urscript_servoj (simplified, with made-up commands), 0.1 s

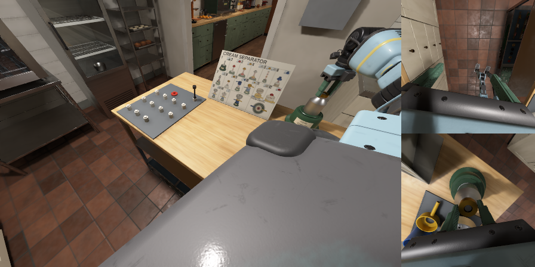R joints 95 97 -67 45 -95 98 -19, 198 -844 1040, -1 0 -100, -54 -84 1, 42. L joints 141 62 -103 92 105 -105 30, 473 410 1160, 0 0 -100, 0 -100 0, 110. Torso joints 459. Base. Head -40 48. Camera 141 -51 1374, 51 -43 -74, -64 -77 0
right: servoj([1.6556, 1.6958, -1.1660, 0.7915, -1.6607, 1.7034, -0.3310])
right: rq_move(159)
left: servoj([2.4615, 1.0906, -1.7913, 1.6118, 1.8303, -1.8240, 0.5265])
left: rq_move(0)
set_torso([0.459])
set_base([0.000, 0.000, 0.0000])
set_head([-0.6982, 0.8361])

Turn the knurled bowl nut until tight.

right: servoj([1.7981, 1.7001, -1.2718, 0.8108, -1.7012, 1.7109, 0.1917])
right: rq_move(170)
left: servoj([2.4600, 1.0907, -1.7921, 1.6125, 1.8301, -1.8227, 0.5268])
set_base([0.000, 0.000, -0.0002])
